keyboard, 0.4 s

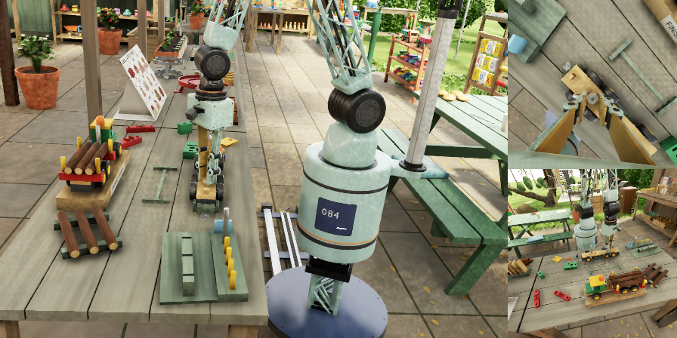R -96 585 1285, 0 100 0, -67 0 74, 27. Base. Camera 667, 3 40 92, 100 -7 0

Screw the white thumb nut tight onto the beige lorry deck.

> a1 e35 x27
